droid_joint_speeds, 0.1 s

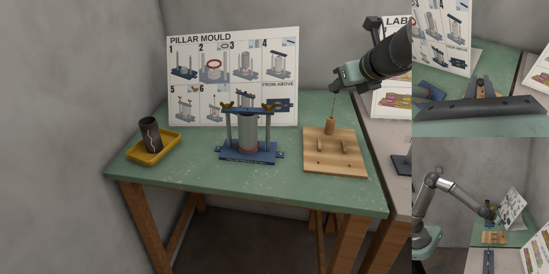R joints -8 27 -9 104 85 25 79, 686 99 157, 65 39 -65, 50 -86 -1, 15. Torso joints 437. Camera 8 213 460, 77 30 -57, 29 -95 -11

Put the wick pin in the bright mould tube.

[-0.15, -0.19, -0.19, -0.14, -0.65, 0.12, 0.74, 1.00, 0.000]
